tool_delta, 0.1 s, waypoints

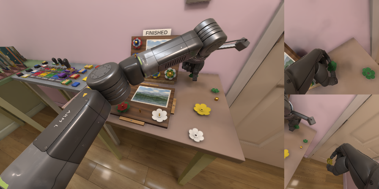R 361 147 166, 0 100 0, 52 0 85, 10, tips 15 30 124, 15 66 125, 7 44 70, -10 41 63, -21 40 57. L 213 288 418, 0 100 0, -23 0 -97, 19, tips 16 -22 106, 17 -68 108, 6 -43 73, -10 -40 64, -21 -39 58. Base. Head 20 26. Camera 1172, -7 67 74, 99 10 0

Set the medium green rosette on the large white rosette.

R501500500500500502498t500502499i500499500m500500500r500499501l500500500 L489571488500500501498t500498500i500501500m500500498r500499498l500500498 B500500500 E499500
